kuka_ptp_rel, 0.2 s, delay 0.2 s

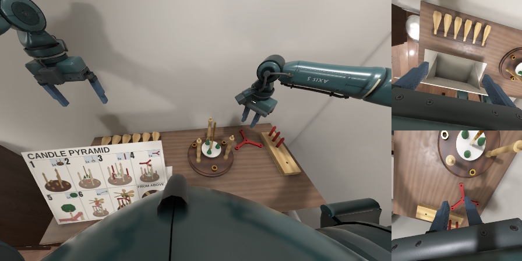R joints 96 56 -99 103 -88 85 -74, 458 -267 237, 0 0 -100, 85 52 0, 31. L joints 121 49 -115 87 110 -91 34, 498 301 359, -1 0 -100, 0 -100 0, 110. Torso joints 437. Base. Head -7 48. Camera 107 -10 603, 66 -8 -74, -12 -99 0

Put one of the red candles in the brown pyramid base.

R: PTP_REL {A1 -2.58, A2 4.45, A3 -0.22, A4 -3.36, A5 -0.93, A6 -2.35, A7 11.51}
R: GRIP(36.2)
